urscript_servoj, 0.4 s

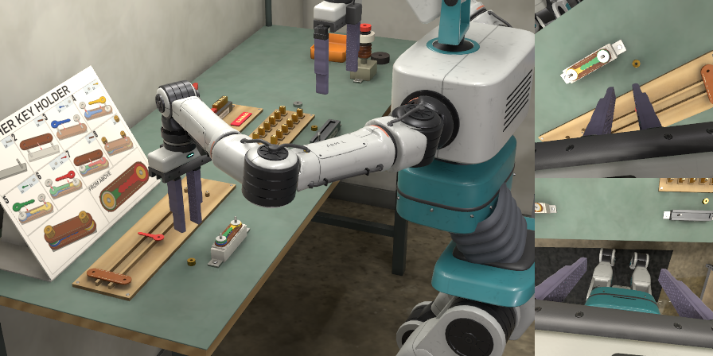R joints 129 9 -84 94 -50 97 -90, 304 27 266, 0 0 -100, 0 -100 0, 128. L joints 101 69 -94 98 -85 95 16, 446 393 69, -1 -1 -100, 22 97 -1, 31. Torso joints 301. Base. Camera -460 1591 963, 45 -75 -47, -86 -50 -3
servoj([2.2569, 0.1528, -1.4717, 1.6409, -0.8748, 1.6992, -1.5706]) # right
rq_move(0) # right
servoj([1.7578, 1.2055, -1.6421, 1.7165, -1.4803, 1.6659, 0.2874]) # left
rq_move(193) # left
set_torso([0.301])
set_base([0.000, 0.000, 0.0000])

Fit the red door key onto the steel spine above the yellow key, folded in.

servoj([2.2615, 0.1521, -1.4677, 1.6335, -0.8695, 1.7065, -1.5732]) # right
servoj([1.7161, 1.0357, -1.6794, 1.4186, -1.4993, 1.5985, 0.4801]) # left
set_torso([0.298])
set_base([0.000, 0.000, -0.0001])
